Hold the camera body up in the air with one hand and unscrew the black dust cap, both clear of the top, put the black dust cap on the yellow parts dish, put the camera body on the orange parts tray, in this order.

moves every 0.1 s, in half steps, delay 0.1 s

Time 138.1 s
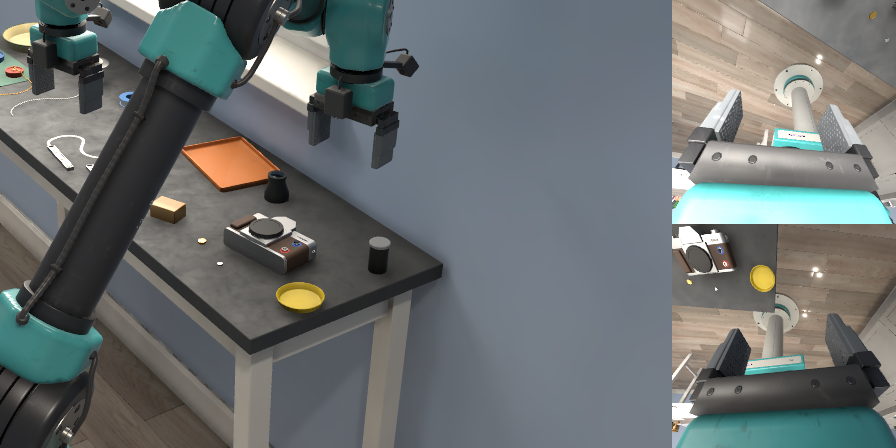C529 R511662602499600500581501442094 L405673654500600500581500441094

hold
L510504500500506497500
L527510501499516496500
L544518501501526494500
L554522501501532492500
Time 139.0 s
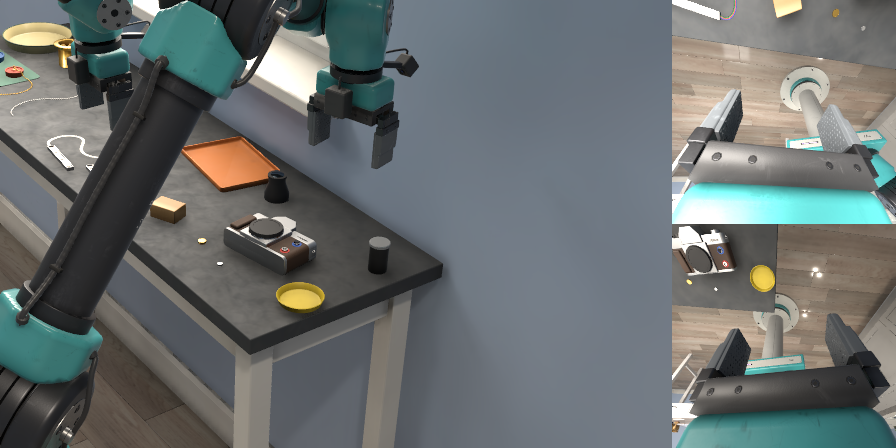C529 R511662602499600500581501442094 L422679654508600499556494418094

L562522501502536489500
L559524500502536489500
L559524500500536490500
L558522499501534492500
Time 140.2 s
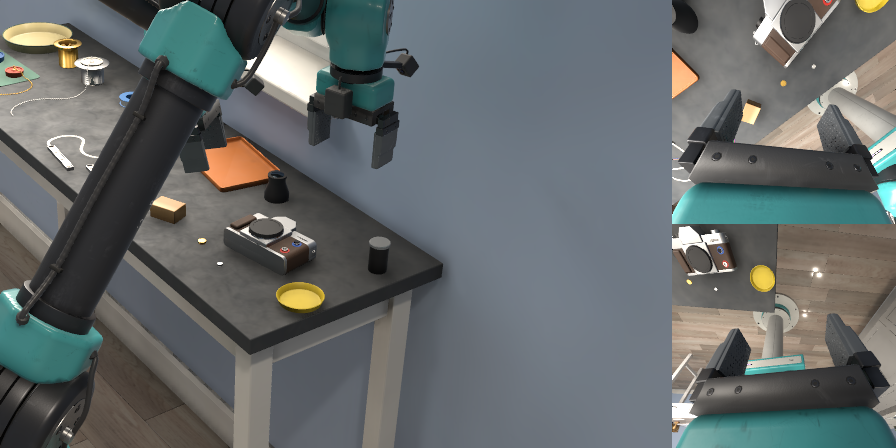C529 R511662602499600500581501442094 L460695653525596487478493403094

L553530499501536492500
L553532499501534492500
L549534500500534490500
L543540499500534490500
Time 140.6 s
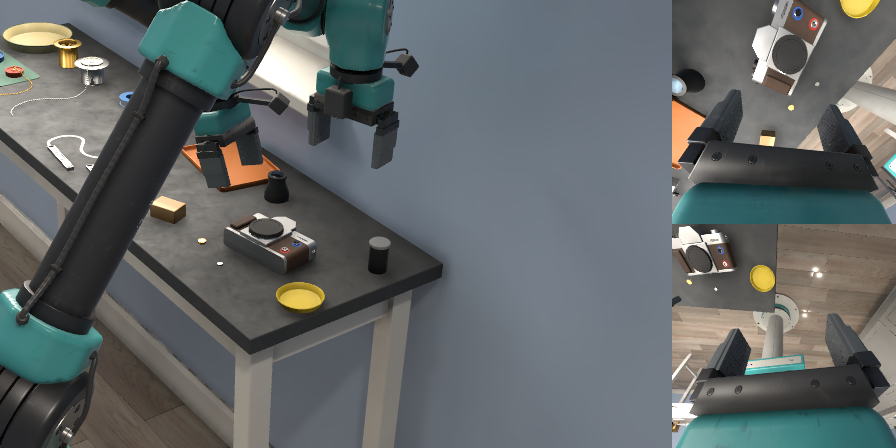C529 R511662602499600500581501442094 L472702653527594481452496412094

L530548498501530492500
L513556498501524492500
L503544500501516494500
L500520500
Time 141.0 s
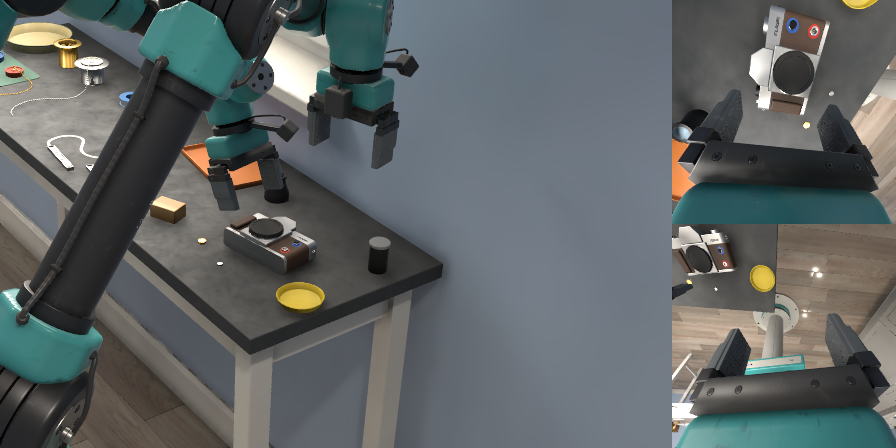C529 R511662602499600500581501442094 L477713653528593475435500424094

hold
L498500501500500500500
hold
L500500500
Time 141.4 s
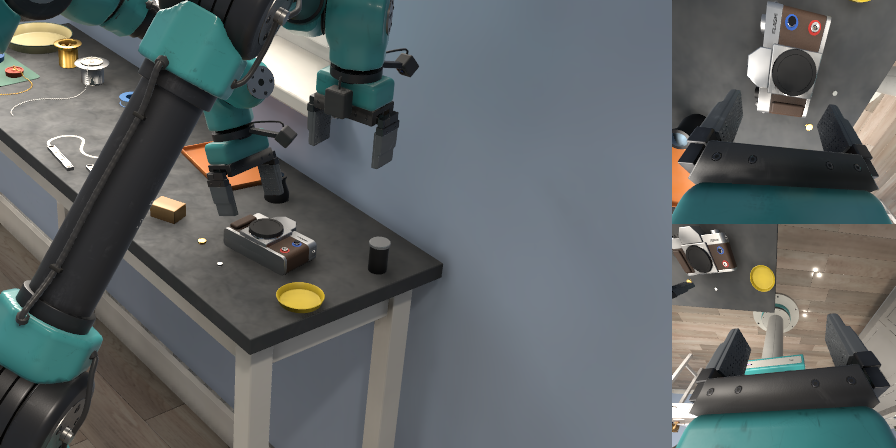C529 R511662602499600500581501442094 L477714653528593475434500425094

L500512500
L498532501
L497546502
L498554501
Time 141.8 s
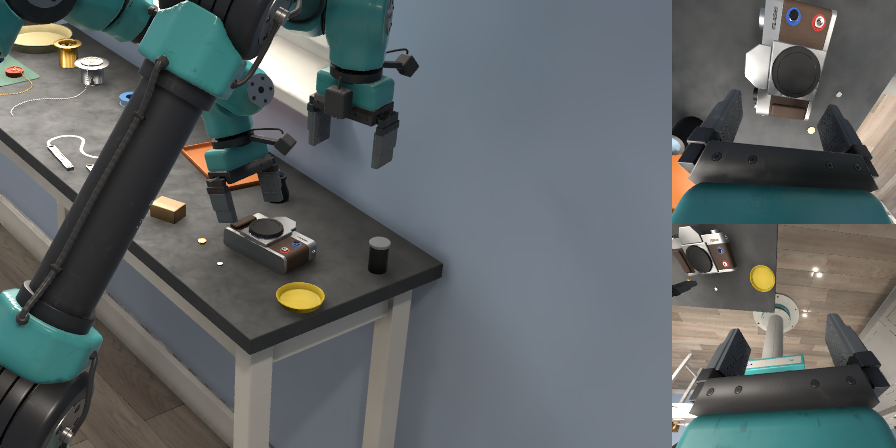C529 R511662602499600500581501442094 L477718653528593475434500425094

L500550500
L500540500
L501522502
L500510500
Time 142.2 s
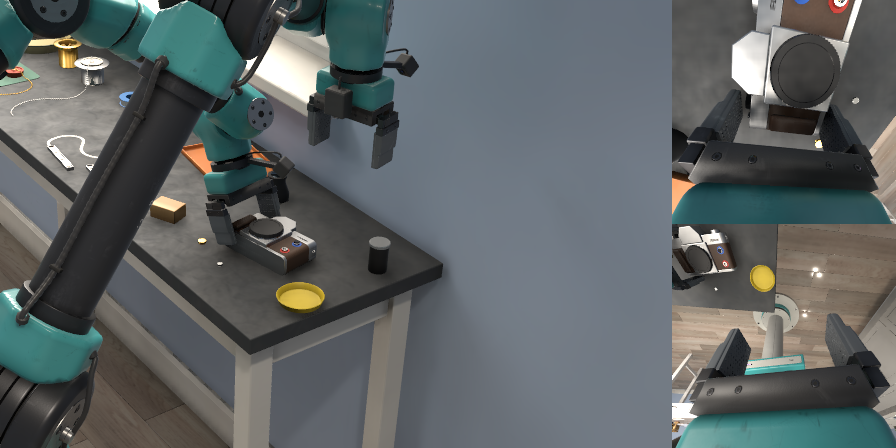C529 R511662602499600500581501442094 L477728653528593475434500425094

hold
L500500500500500500477
hold
hold
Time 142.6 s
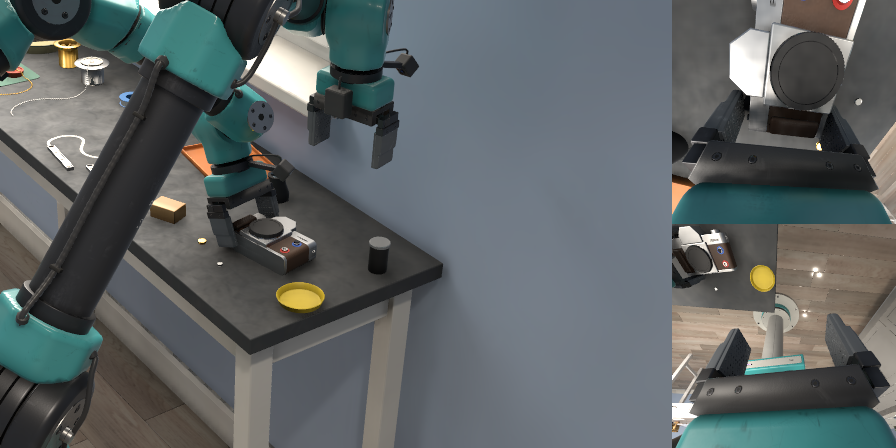C529 R511662602499600500581501442094 L477728653528593475434500425085

hold
hold
hold
R487498506501502494460 L500490500
R475498513504506488460 L500476500
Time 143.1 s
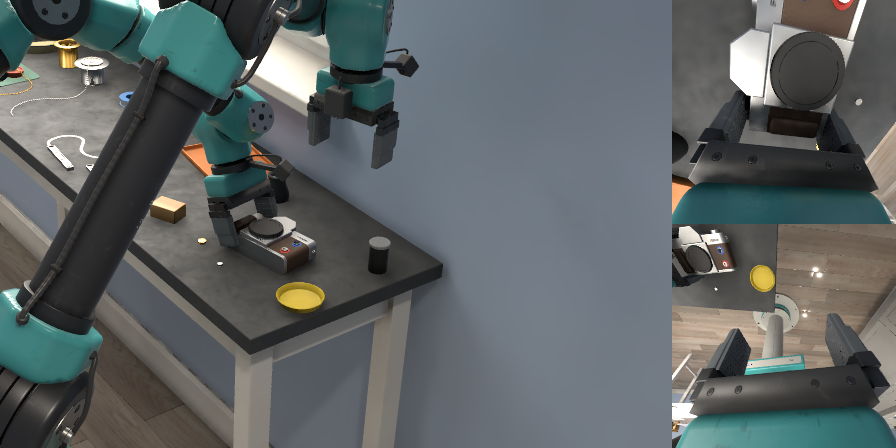C529 R511662602499600500581501442094 L477728653528593475434500425083

R461496517506508484460 L500458500
R456496521506510481460 L499448498498500497500
R453494523507510478460 L498432497499498488500
R451494524506510477460 L494428492499498481500
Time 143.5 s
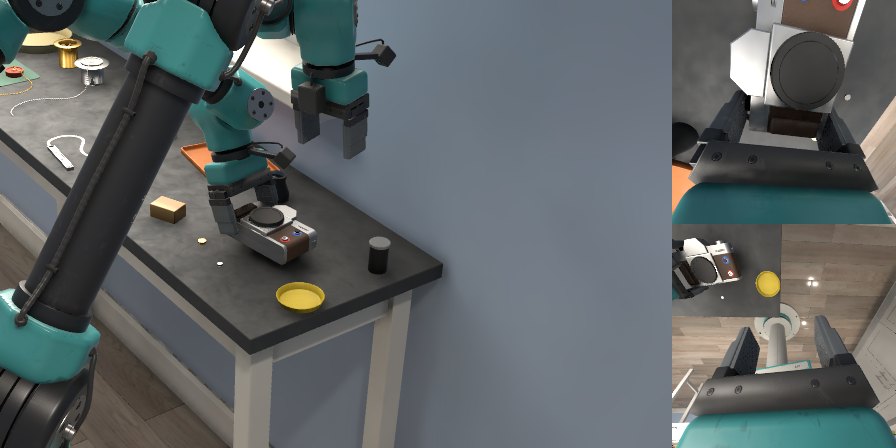C529 R503661606511599503577493437065 L477721653528593475434500425083

R448492524506512477460 L494434487499498471500
R451494524507512478466 L491452484498498465500
R453494523508510477500 L490462482498496465500
R451496524506510477500 L489468484499496464500
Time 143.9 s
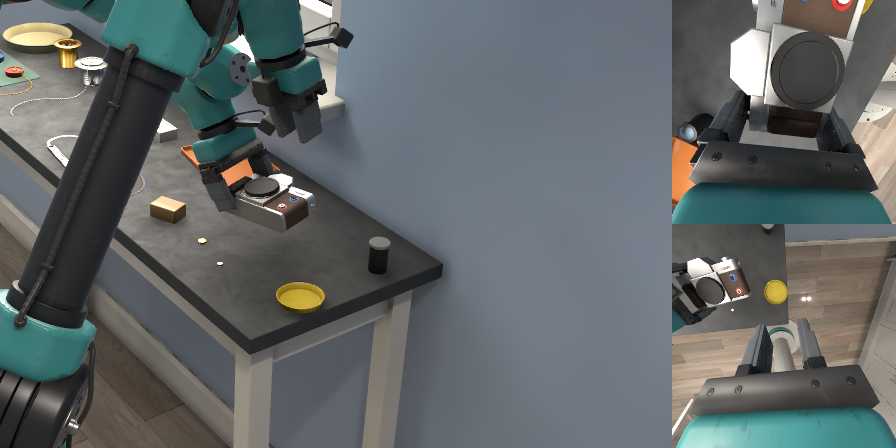C529 R492660611529596506569483430029 L475708650545586476436513424083

R451498524507512478500 L489470484499496464500
R453498523507512478500 L489474484499496464500
R456500524507510478500 L490474482499498464500
R458504527506510477500 L489474484499498464500
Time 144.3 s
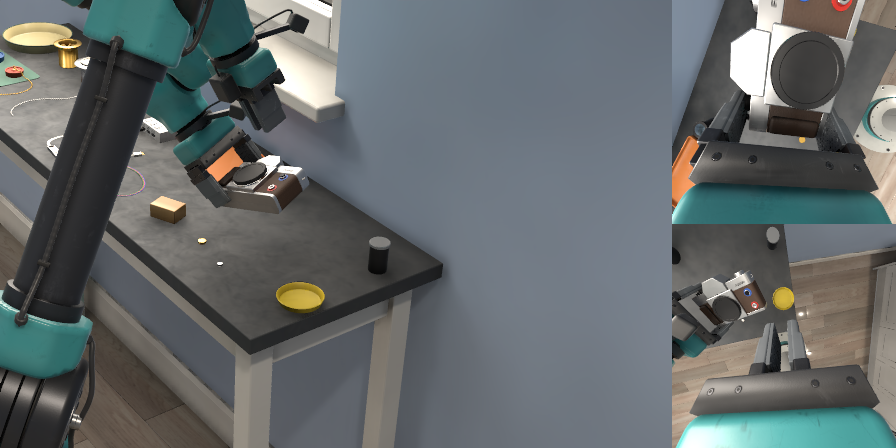C529 R482659616545589507559476423013 L473702646567571478444529422083

R462512526506512477500 L489474484498496465500
R468518527507512478500 L488476486497496468500
R482530527506510481500 L490480490499498474500
R495542528505508482500 L493486493500498478500
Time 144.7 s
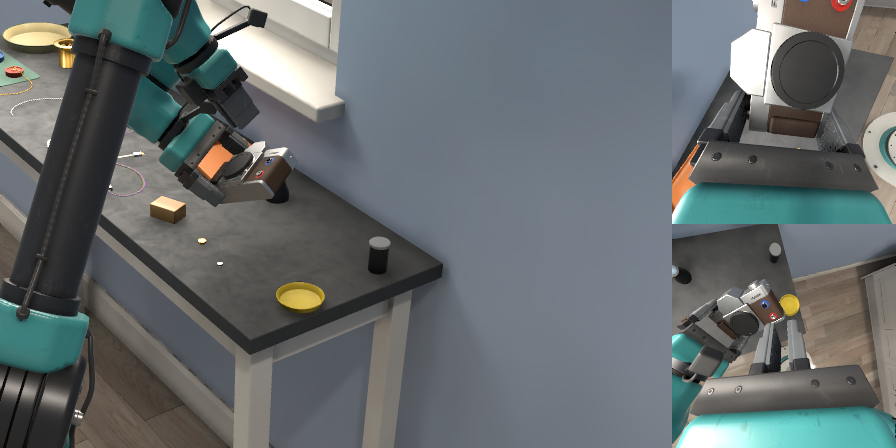C529 R474661622561579506548470417013 L471697642582553480455541421083

R505542521502506486500 L498492497
R506532515501504492500
R504518509502502496500 L500496500
hold
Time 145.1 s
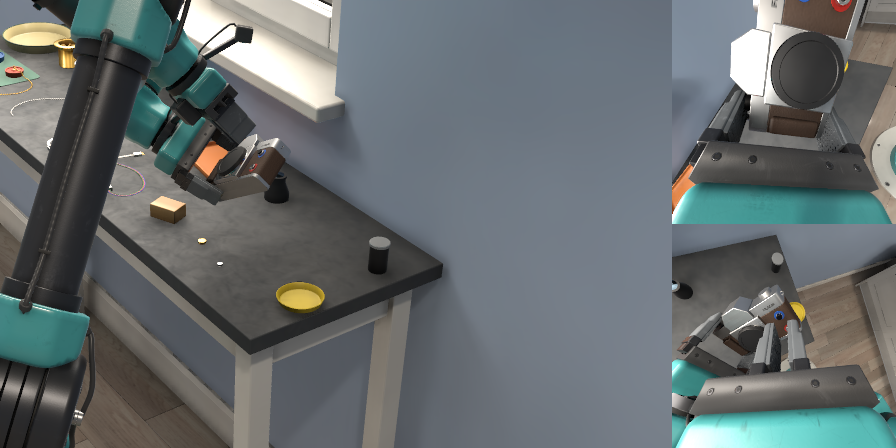C529 R474669627569572505540468414013 L470695641587546481459545420083

hold
hold
R511512502501498502500
R522526507504498502500
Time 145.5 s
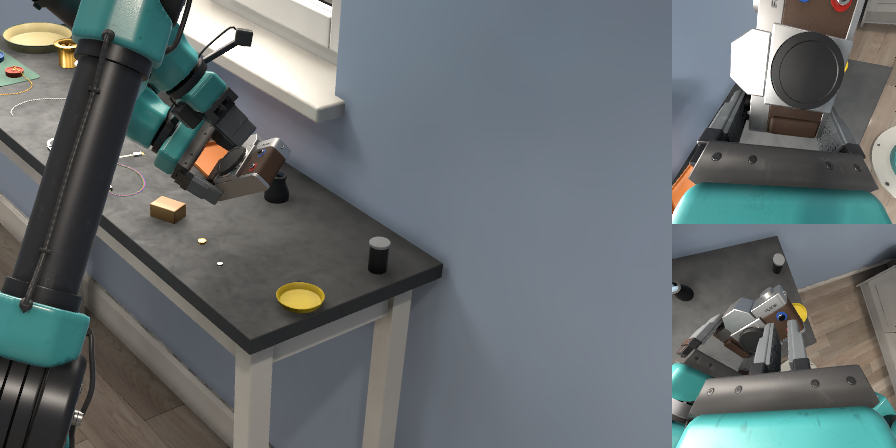C529 R474670627569572505540468414013 L470695642587546481459545420083

R523528506503498500500
R519520503
R512510499
R504504499
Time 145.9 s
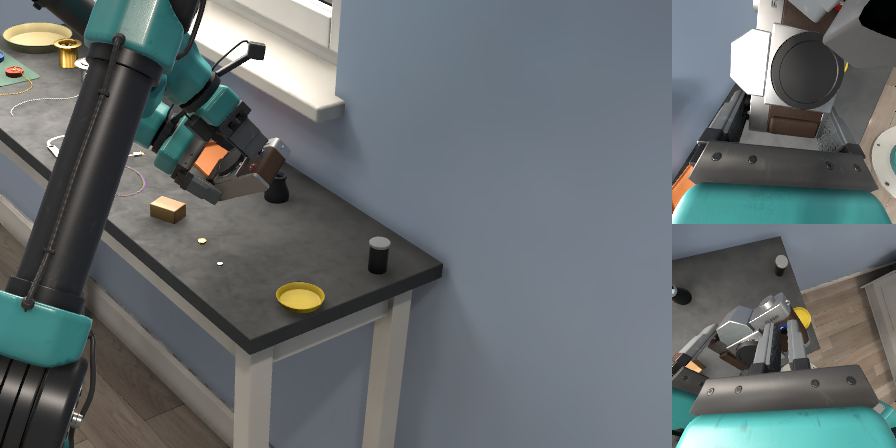C529 R478675628569572507541469414013 L470695642587546481459545420083

hold
L500498500
hold
R501500502
R502502503
hold
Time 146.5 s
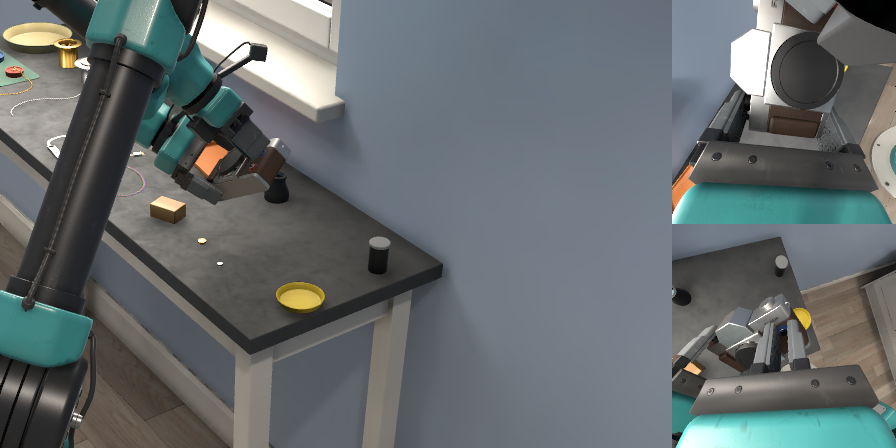C529 R479676628569572507541469414013 L470695642587546481459545420083

R502502499
R502502499498502501497
R500500500
R498500501500500500500
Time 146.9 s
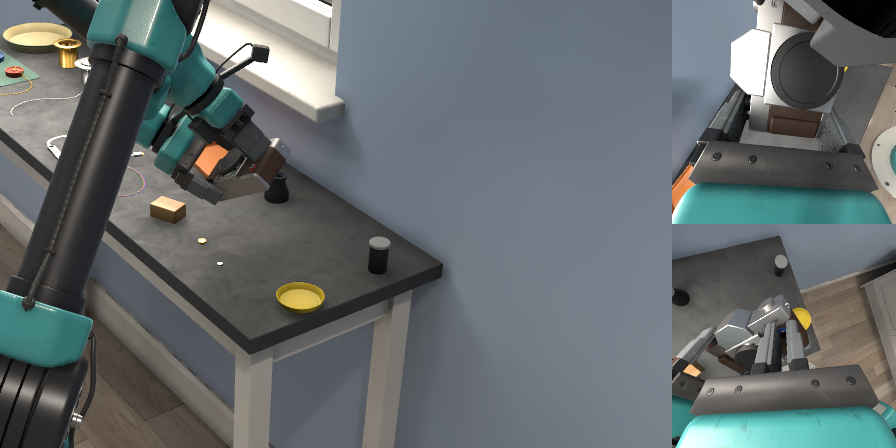C529 R479676628568573506541469414010 L470695642587546481459545420083

R500502500
R503504500
hold
hold
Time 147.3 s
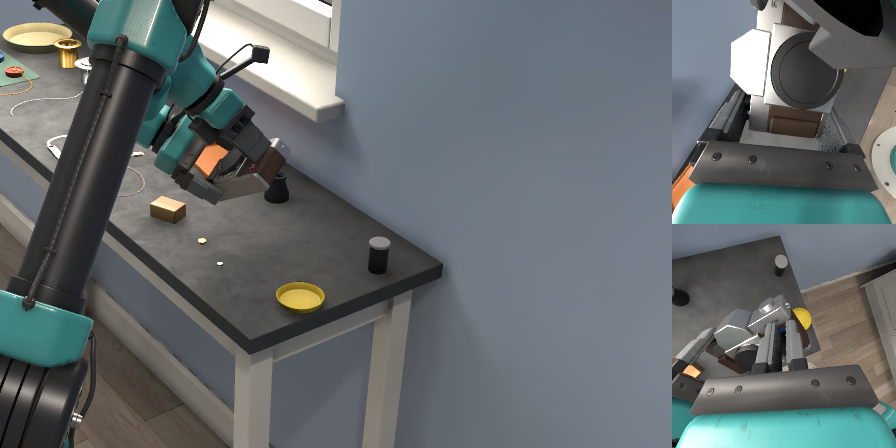C529 R479676629568573506541469414010 L470695642587546481459545420083

R500500500500500500490
hold
hold
R500500500
hold
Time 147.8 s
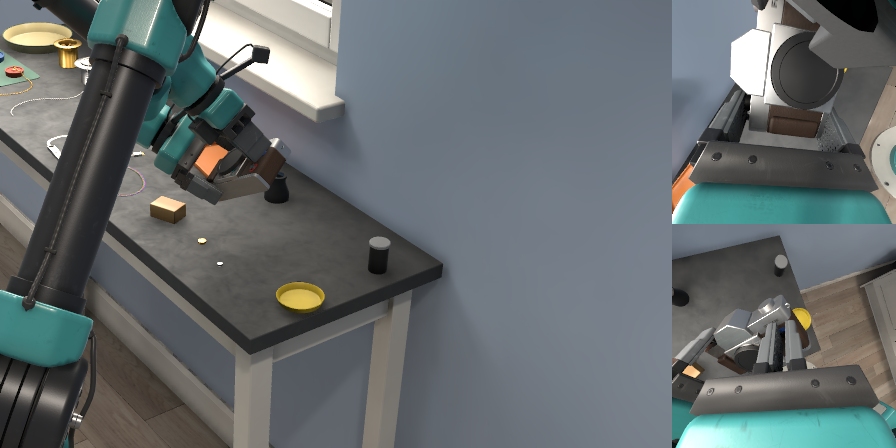C529 R479676628568573506541469414008 L470695642587546481459545420083

hold
R500500500471468496500
R500500500439436493500
R500500500429426493500
R500500500429424493500
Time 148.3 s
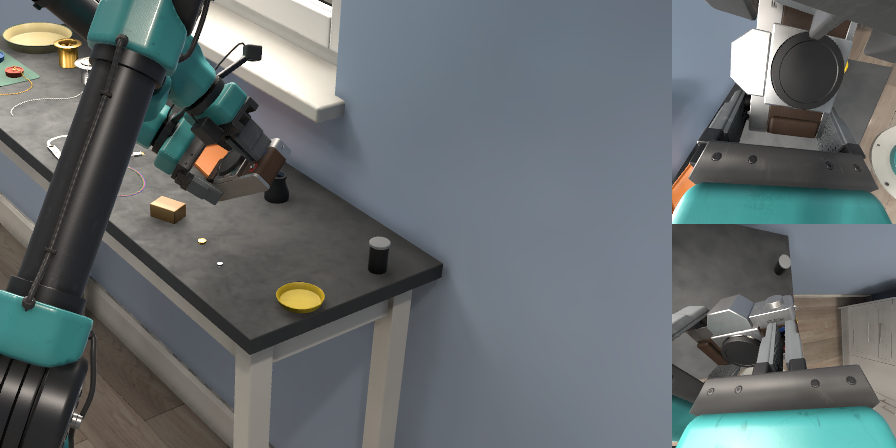C529 R479676628569572507562446443008 L470695642587546481459545420083

R500500500429424493500
R500500500428426491500
R500500500427426493500
R500500500427424493500
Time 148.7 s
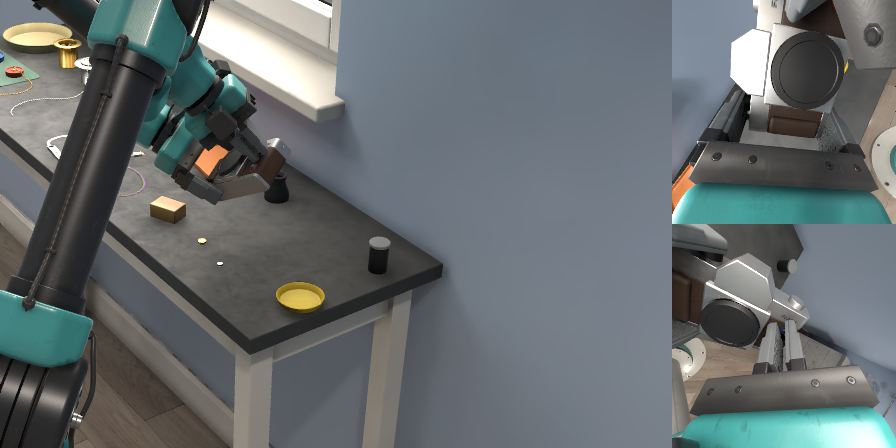C529 R479676628569572507570431518008 L470695642587546481459545420083

R500500500429424493500
R500500500427422493500
R500498500427424493500
R500498500428424491500
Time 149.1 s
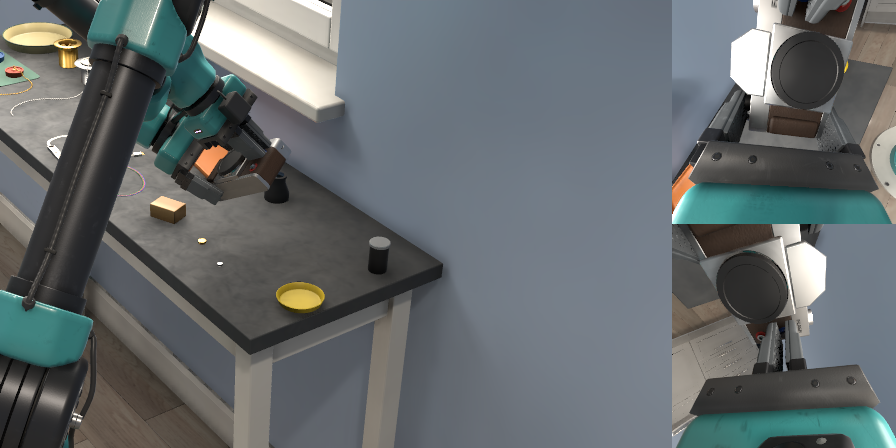C529 R479676628568573506537458583008 L470695642587546481459545420083

R500500500429424493500
R500500500427424493500
R500498500429424493500
R500498500429424493500
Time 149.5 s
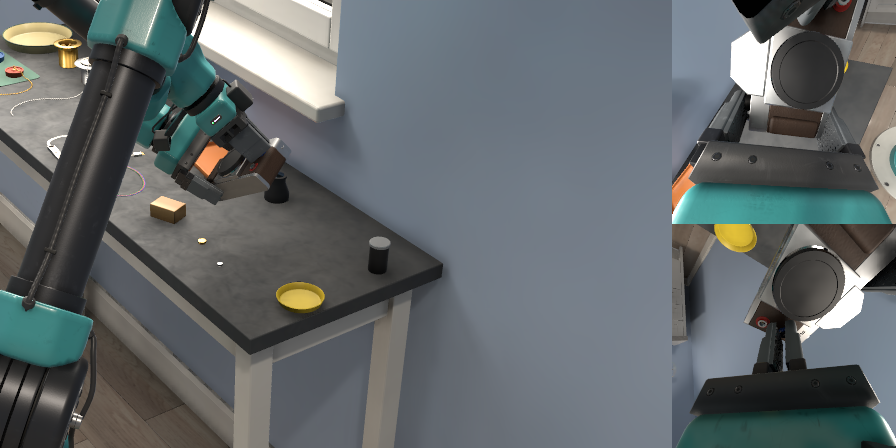C529 R479676628568573506481510598008 L470695642587546481459545420083

R500500500428424491500
R500500500427424493500
R500498500429424493500
R500498500428422491500
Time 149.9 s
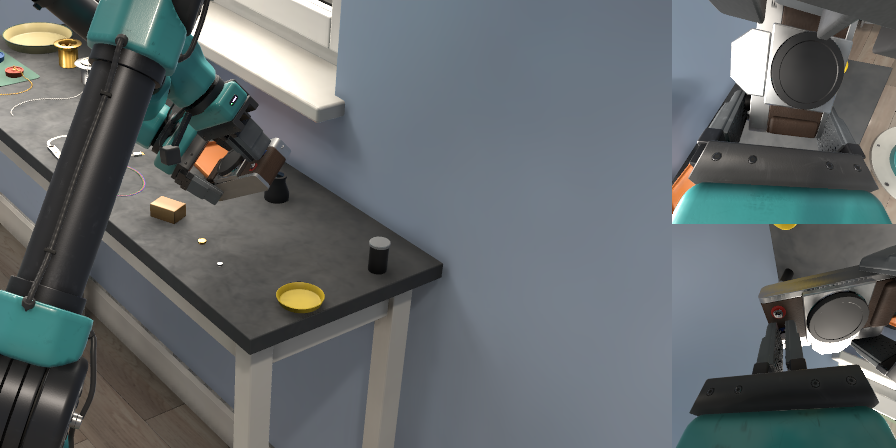C529 R479676628568573506436555553008 L470695642587546481459545420083

R500500500428426491500 L500498500500502497500
R498500501427424493500
R498500501432428494500
R500500500456452496500 L499498498
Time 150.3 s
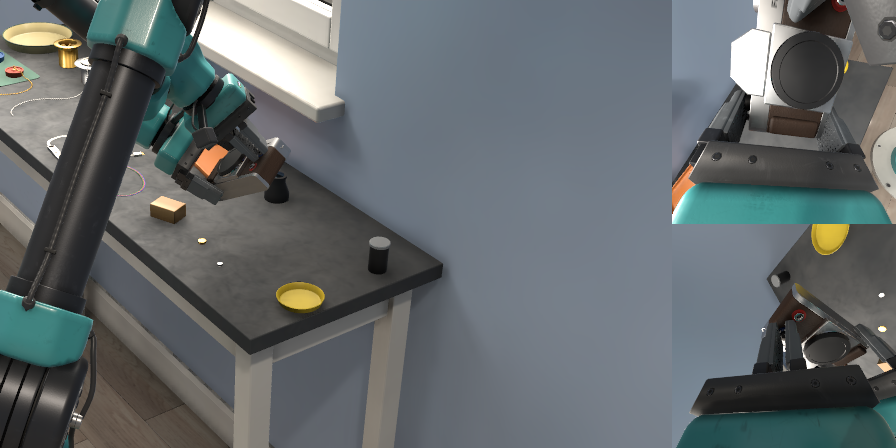C529 R479676628569573506430568478008 L470695642587545481459545421083

R501500502484482499510
R501498502497496500504
R500500500500502500500
R499498498506506501500
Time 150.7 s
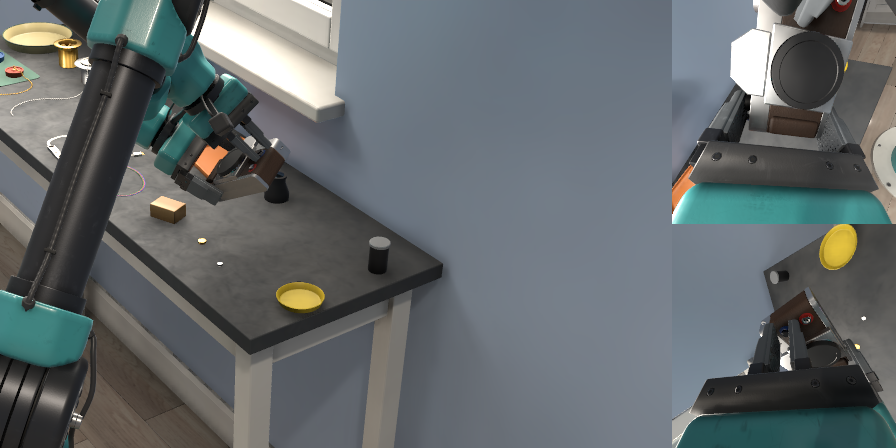C529 R479676628568573507436564459012 L470695642587545481459545421083

R497496500513514501500
R497498500534536503500
R500500500557560504500
R502500499568572506500
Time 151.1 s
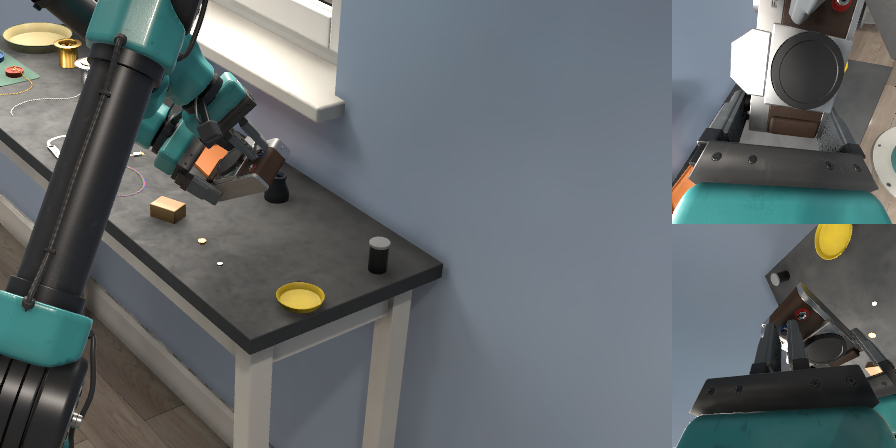C529 R479676628568573506429569486012 L470695642587545481459545421083

R500500500569572508500
R500500500571572507500
R500500500569574505500
R500500500568574506500
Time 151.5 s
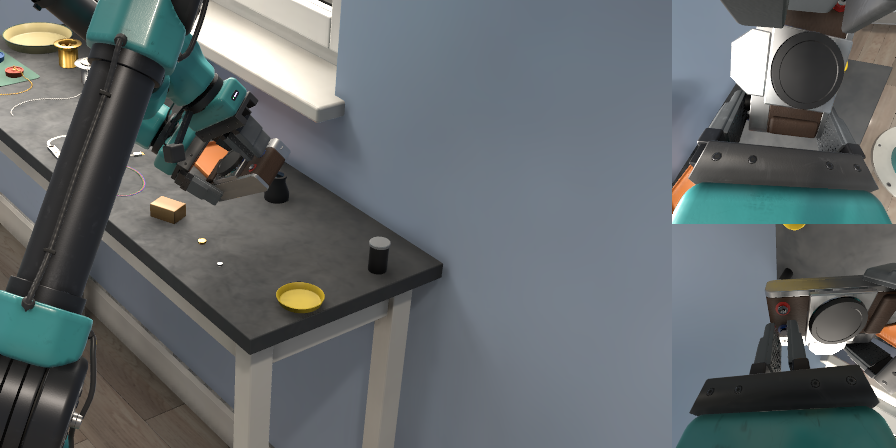C529 R479676628568573507438553558012 L470695642587545481459545421083

R500500500571574507500
R500500500571574507500
R500500500571574507500
R500500500568572506500
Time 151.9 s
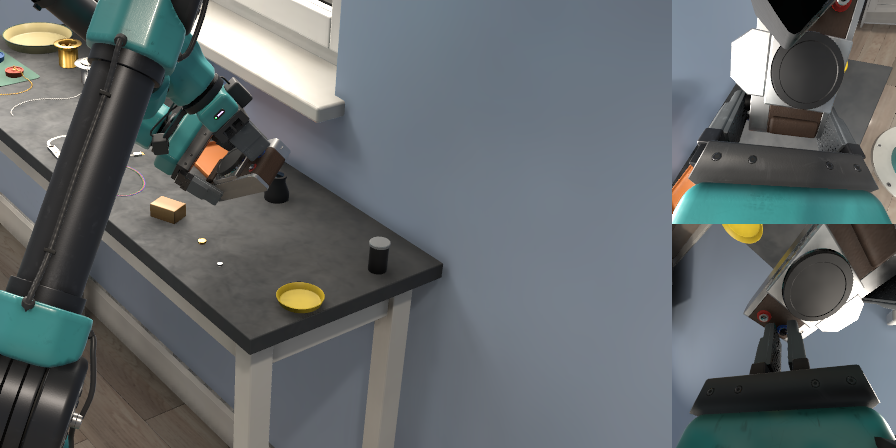C529 R479676628568573506483507598012 L470695642587545481459545421083

R499500498568572506500
R500500500571574507500
R500500500571572507500
R500500500571574507500
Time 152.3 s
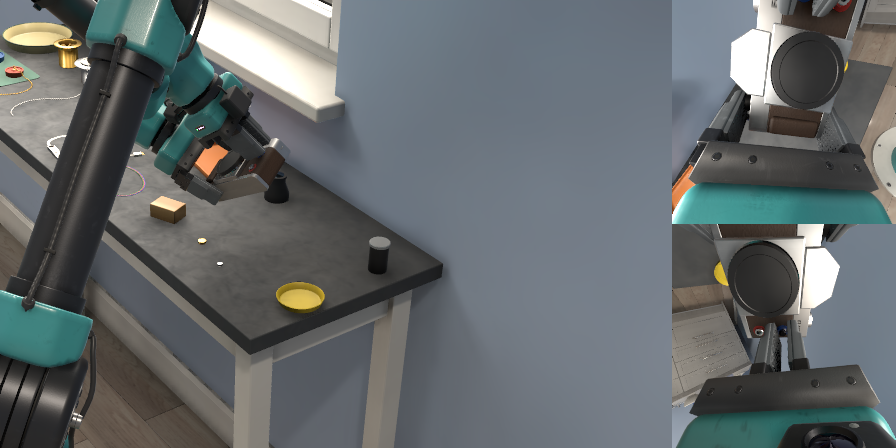C529 R479676628569573507537457582012 L470695642587545481459545421083

R500500500568572506500
R500500500568572506500
R500500500569574508500
R500500500571574507500
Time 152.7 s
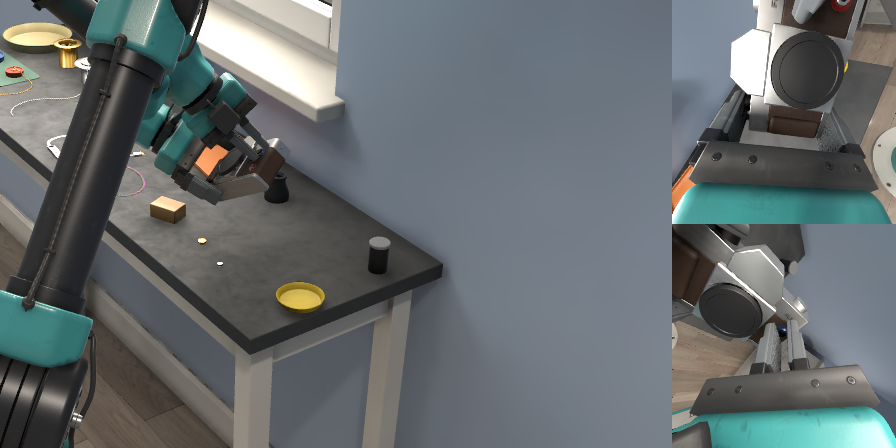C529 R479676628569572506570432520012 L470695642587545481459545421083

R500500500571572507500
R500500500569572508500
R500500500569574508500
R500500500568574506500
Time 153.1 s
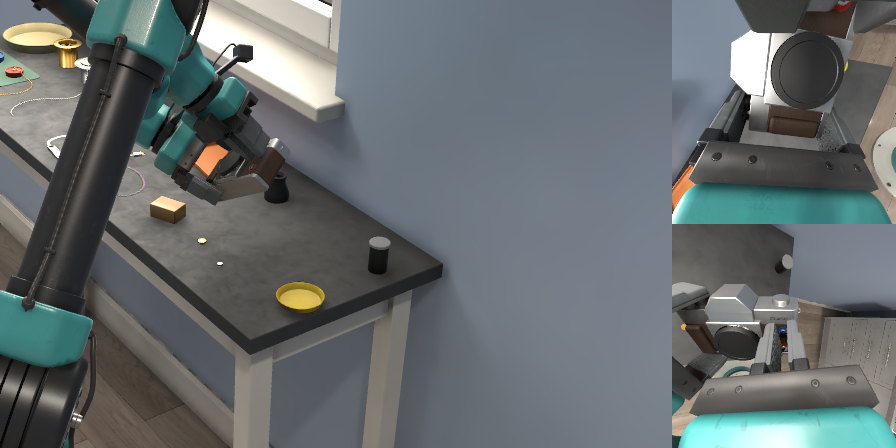C529 R479676628568573507564445446012 L470695642587545481459545421083

R500502500569572505500
R501502502571572507500
R501502502548550506500
R500500500521522502500
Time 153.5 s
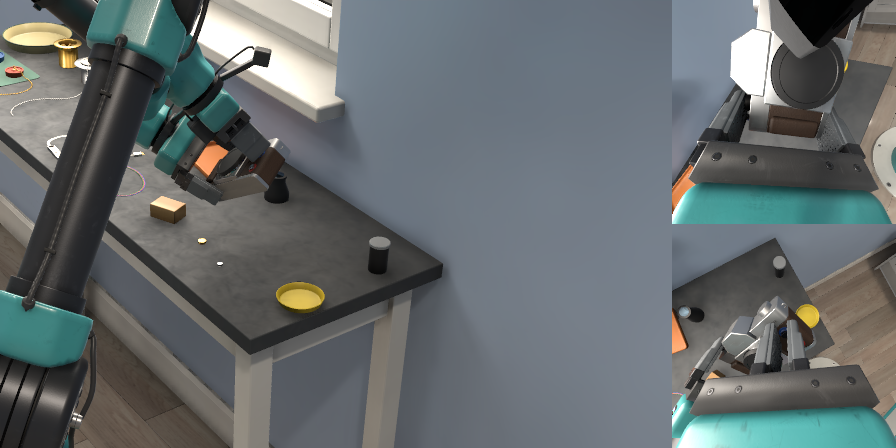C529 R479676629568573507524487404012 L470695642587545481459545421083

hold
hold
R500500500498500501488
hold
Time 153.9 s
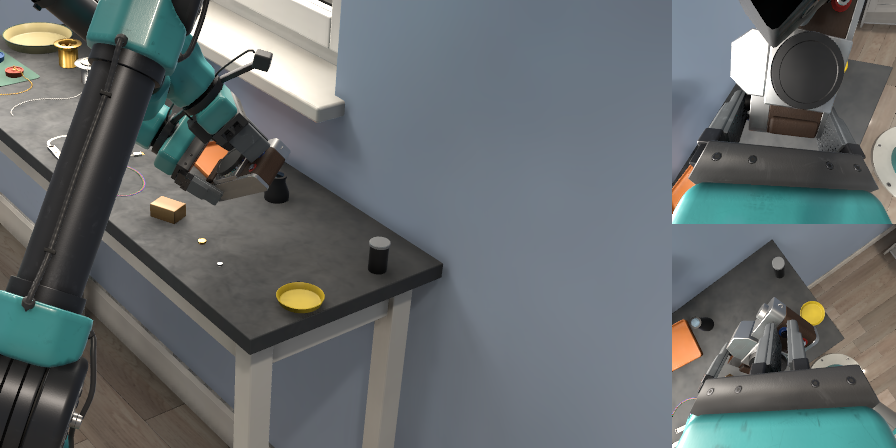C529 R479676628568573507519491402011 L470695642587545481459545421083

hold
L500498500499500498500
hold
hold
R500500500471466496500
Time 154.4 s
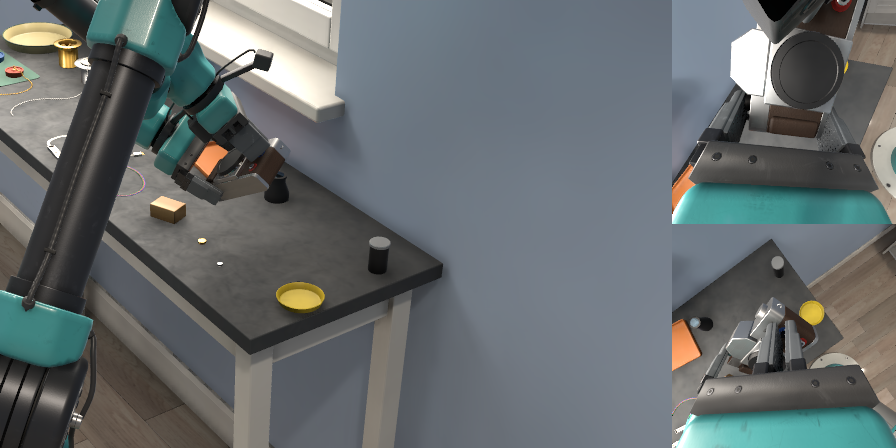C529 R479676628568573506519491402008 L470695642587545481459545421083

R500500500439434493500
R500500500429426493500
R500500500428426491500
R500500500427424493500
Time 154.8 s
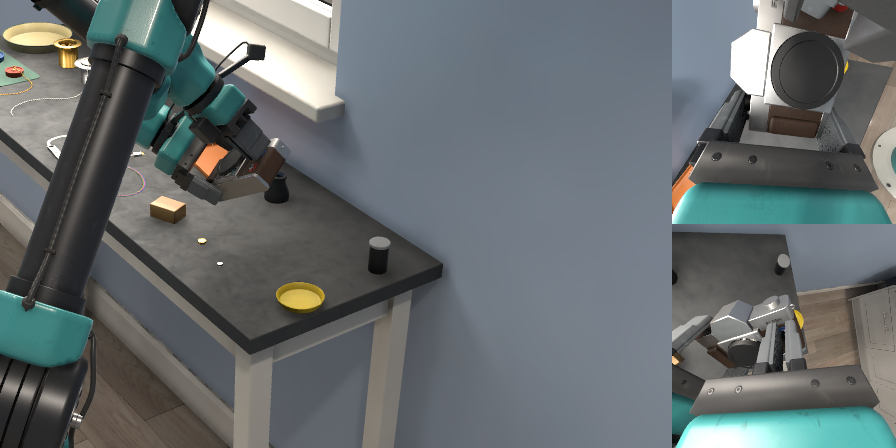C529 R479676628568573507557453432008 L470695642587545481459545421083

R500500500429424493500
R500500500429424493500
R500500500428426491500
R500498500428424491500
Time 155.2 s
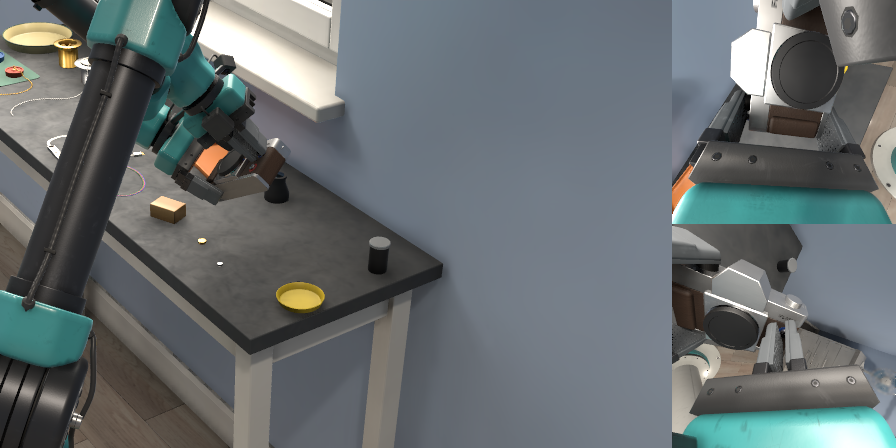C529 R479676628568573507573431505008 L470695642587545481459545421083

R500498500427424493500
R502500499427424493500
R500500500429426493500
R502498499429424493500
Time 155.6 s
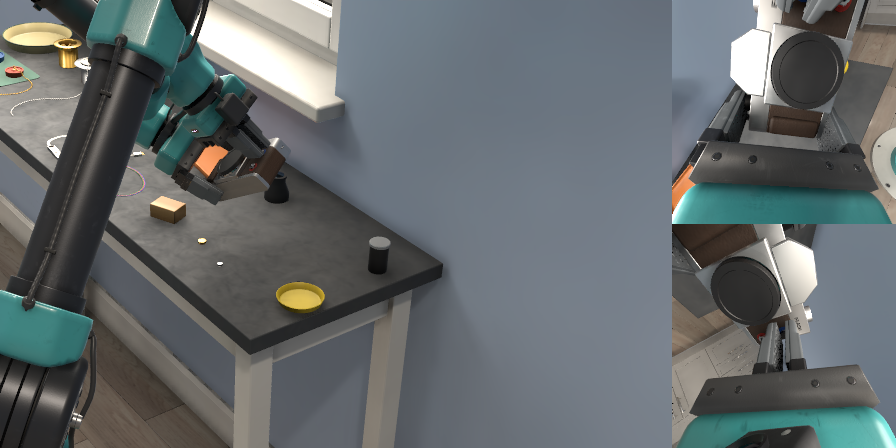C529 R479676628568573506545452575008 L470695642587545481460545420083

R500500500429424493500
R500500500429426493500
R500500500428424491500
R500500500427422493500
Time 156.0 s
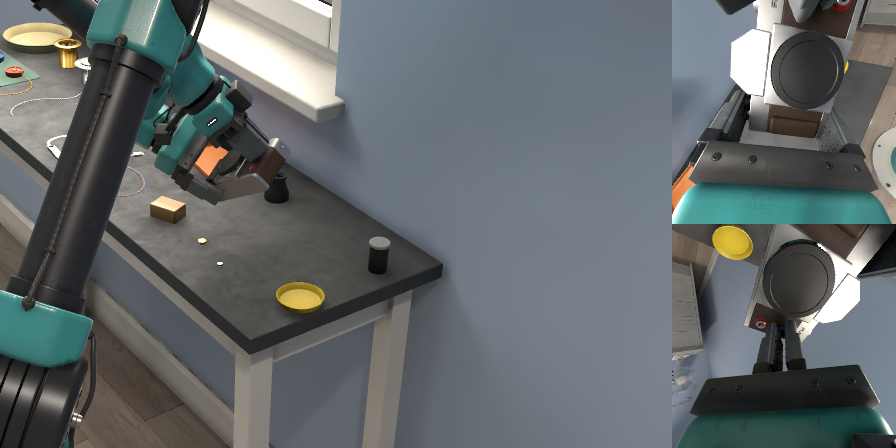C529 R479676628568573506491500600008 L470695642587545481459545420083

R500500500427424493500
R500500500429426493500
R500500500429424493500
R500500500428422494500
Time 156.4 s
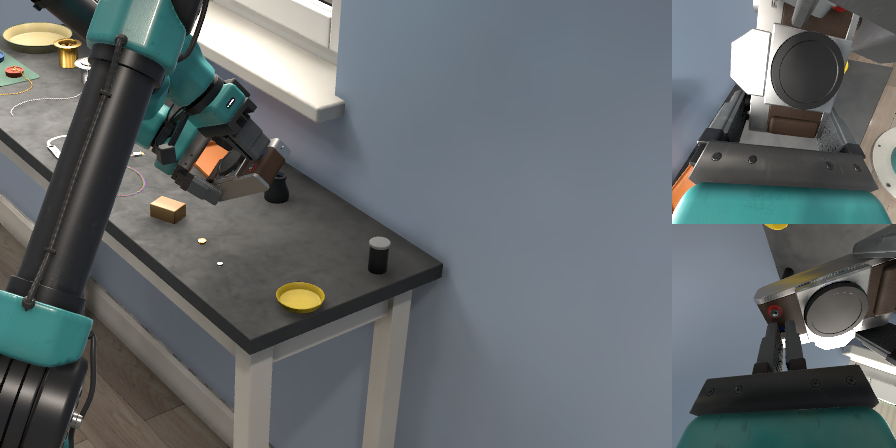C529 R479676628568573506442549564008 L470695642587545481459545421083

R500500500427424493500
R500500500428424491500
R500500500429426493500
R502498499432428494500
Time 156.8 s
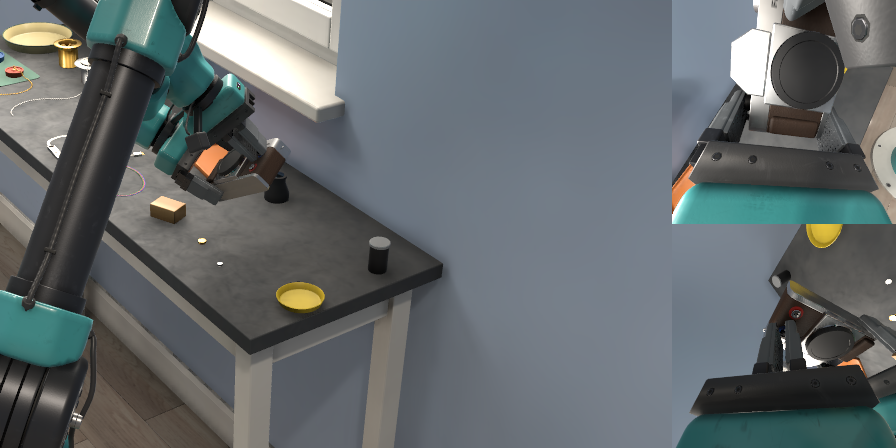C529 R479676628569572507428569490008 L470695642587545481459545421083

R500498500453450496500
R500500500482480498510
R500500500497496500504
hold
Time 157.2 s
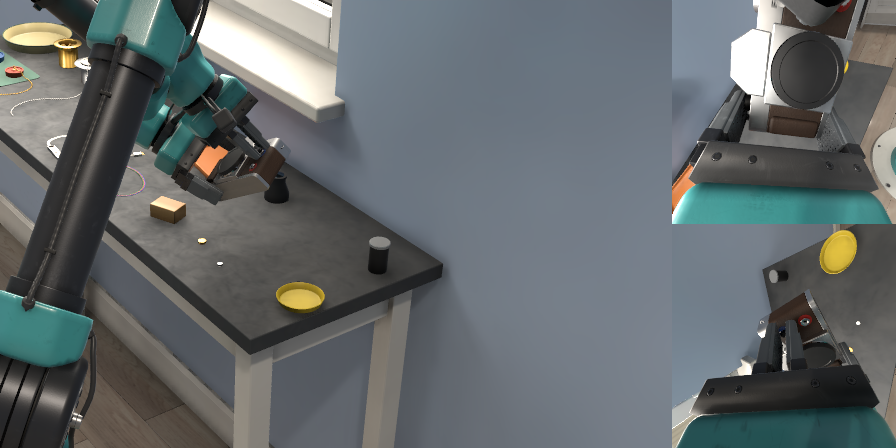C529 R479676628568573507439562452014 L470695642587545481459545421083

hold
R500500500500502500500
R500498500504506499500
R498498501510512500500
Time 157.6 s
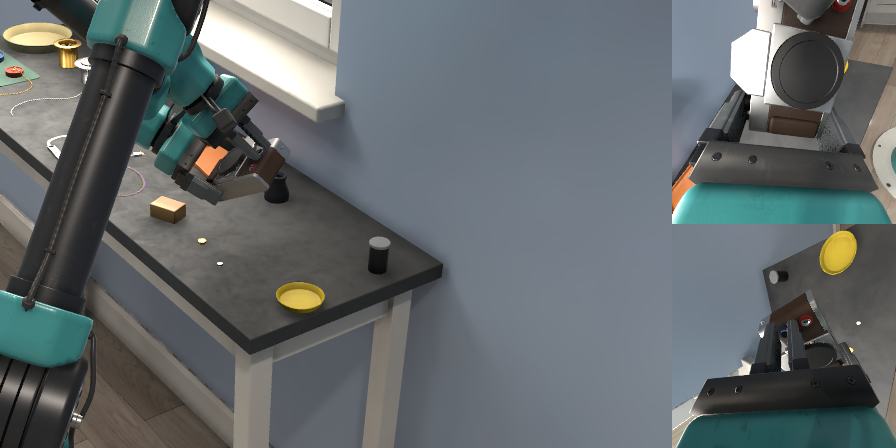C529 R479676628568573507438563453012 L470695642587545481459545421083

R499498498531534503500
R500500500555558506500
R500500500569572508500
R500500500571574507500
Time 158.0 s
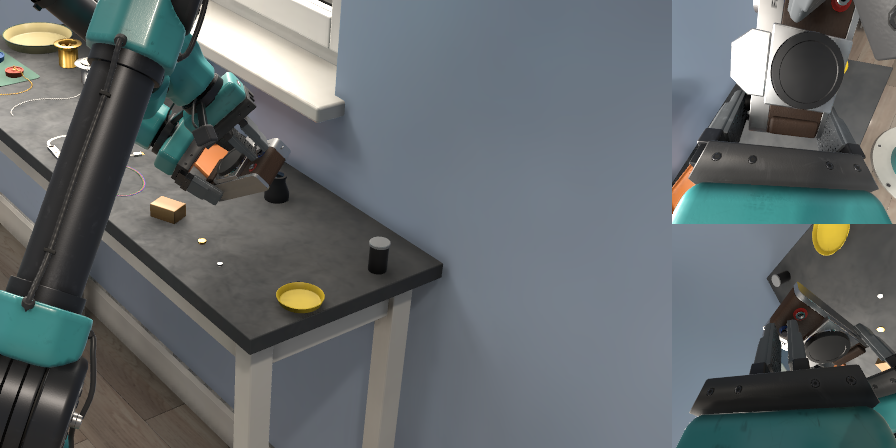C529 R479676628568573506428569495012 L470695642587545481459545421083

R500500500572574506500
R500500500571574507500
R500500500571576507500
R500500500571574507500
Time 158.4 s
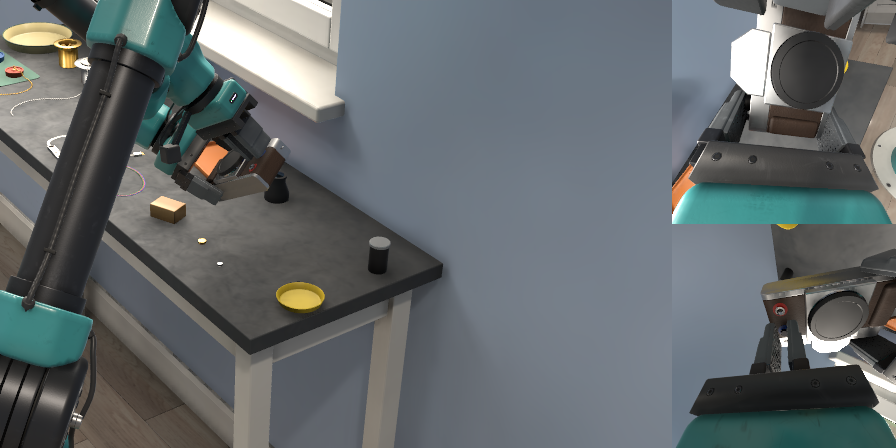C529 R479676628568573507443547567012 L470695642587545481459545421083

R500500500571574507500
R500500500571574507500
R500500500571574507500
R500500500571576507500
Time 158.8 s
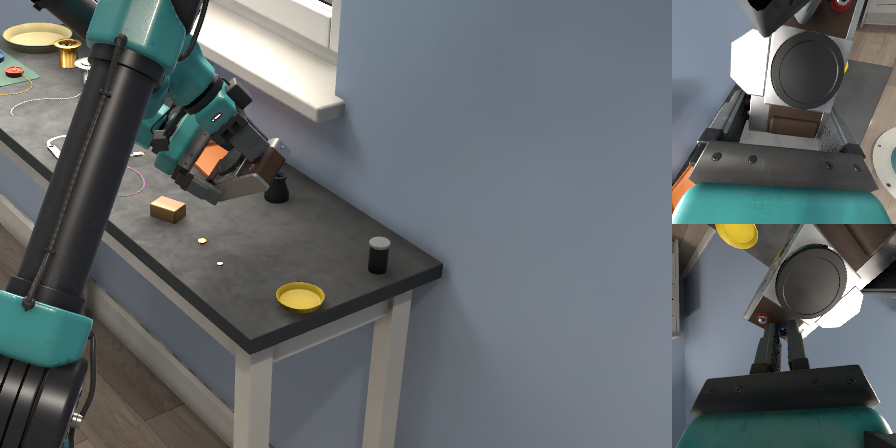C529 R479676628568573507491499600012 L470695642587545481459545421083

R500500500571574507500
R500500500571574507500
R500500500571576507500
R500500500571576507500
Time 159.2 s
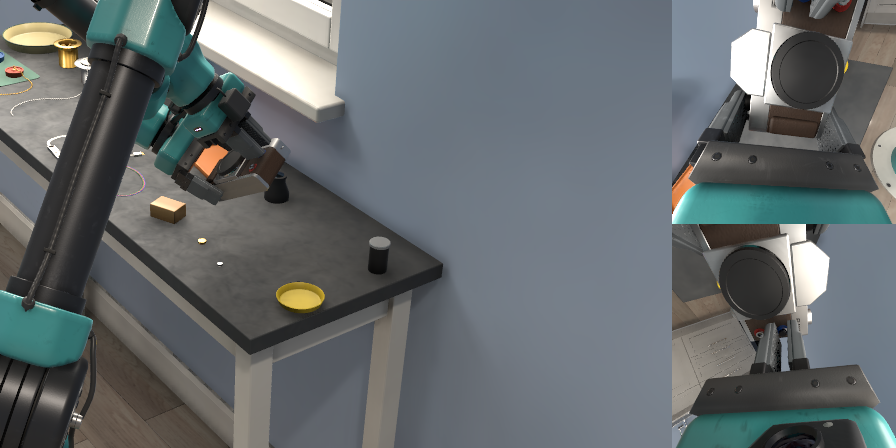C529 R479676628569573507545451575012 L470695642587545481459545421083

R499500498573576507500
R500500500573574507500
R500500500571574507500
R500500500571576507500
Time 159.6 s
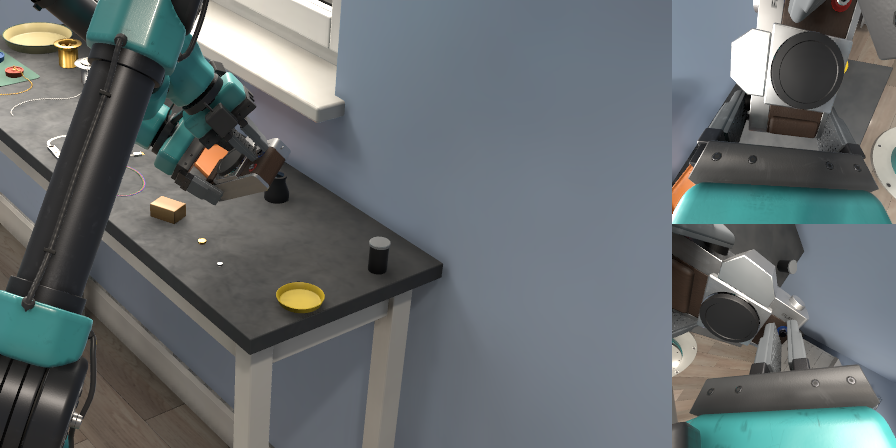C529 R479676628569572507572431505012 L470695642587545481459545421083

R500500500571574507500
R500500500571574507500
R500500500571574507500
R500502500571574507500
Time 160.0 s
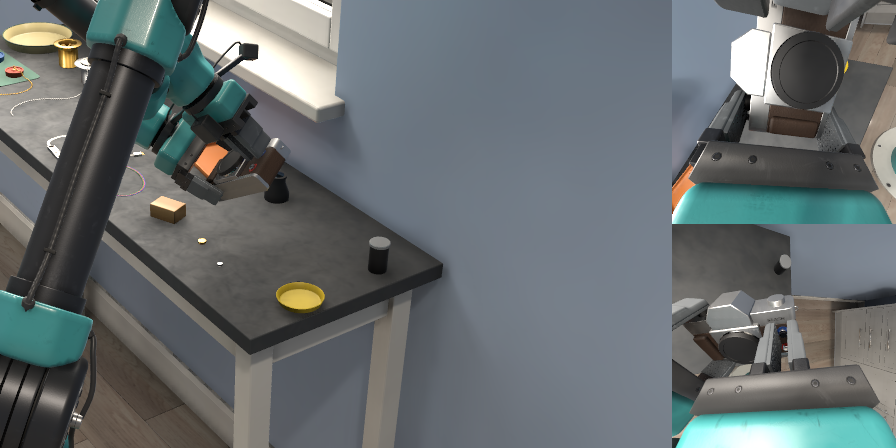C529 R479676628569572507557452434012 L470695642587545481459545421083

R503502500572574509500
R503502500552554505500
R500500500524526503500
hold
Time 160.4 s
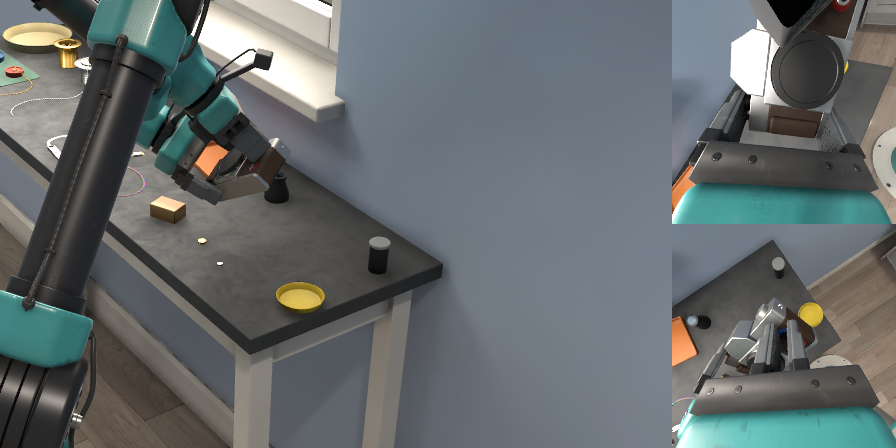C529 R479676628569572507520490402012 L470695642587545481459545421083

hold
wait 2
R499500498500500500488
hold
hold
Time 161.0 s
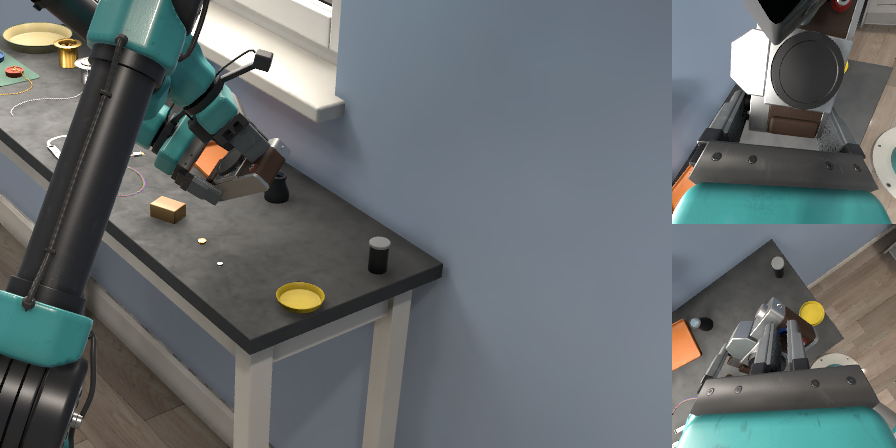C529 R479676628568573507519491402009 L470695642587545481459545421083

hold
hold
hold
R500500500471468496500
